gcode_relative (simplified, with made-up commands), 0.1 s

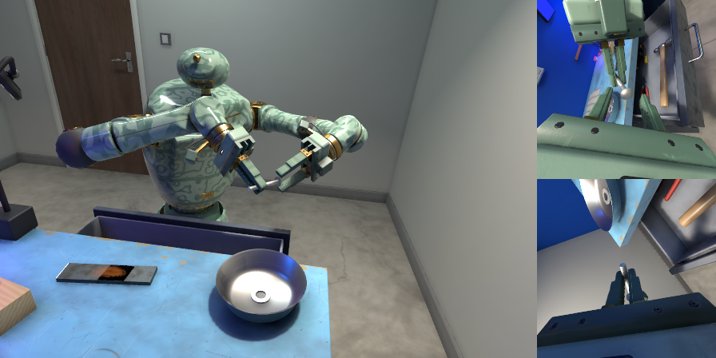R 696 -142 1005, 80 20 -57, -58 -2 -81, 9. L 702 -78 1007, -5 -92 -39, -29 38 -88, 47. Camera 1178 -502 1313, -70 56 -43, 60 80 5

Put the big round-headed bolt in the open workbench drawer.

T1 G91 G1 X-1.8 Y-1.3 Z-1.3 A-0.1 B1.1 C-0.7 S0.0
T2 G91 G1 X0.1 Y8.1 Z3.7
